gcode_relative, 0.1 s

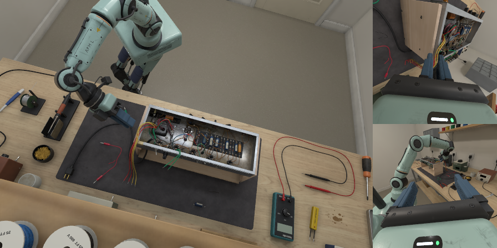R 319 -81 333, -20 98 -7, 97 20 9, 94. L 248 613 201, -46 59 -66, -47 47 75, 15. Camera 316 930 906, -31 -28 -91, -85 52 13

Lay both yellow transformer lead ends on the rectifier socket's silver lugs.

T2 G91 G1 X-3.2 Y3.5 Z-3.0
